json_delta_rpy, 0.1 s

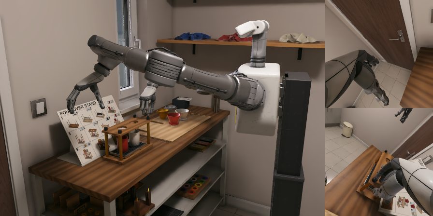R 629 -126 1059, 0 0 -100, 22 98 0, 27, tips 15 30 134, 26 73 136, 7 72 135, -11 44 71. L 676 409 1229, 0 0 -100, -71 -71 0, 104, tips 9 10 133, 25 -112 135, 7 -113 135, -11 -113 131. Base. Camera -7 1433 1564, 32 -91 -27, -94 -33 -1

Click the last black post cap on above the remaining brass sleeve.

{"right": {"position": {"x": -0.2, "y": 1.1, "z": -4.2}, "index": {"index_x": 0.3, "index_y": -1.0, "index_z": -0.1}}, "left": {"position": {"x": -0.3, "y": 0.5, "z": 0.0}}}
